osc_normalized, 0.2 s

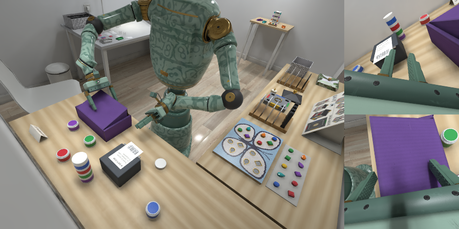R 517 -57 901, 7 64 -77, 100 -1 8, 110. L 500 174 899, 98 -7 -19, -18 -72 -67, 26. Base. Camera 885 619 1496, -61 -43 -66, -65 76 10

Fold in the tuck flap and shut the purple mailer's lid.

[-0.096, 0.001, 0.010, 0.006, 0.060, 0.000, -1.00, 0.029, 0.069, 0.000, 0.234, 0.040, -0.048, 0.39, 0.000, 0.000, 0.000]
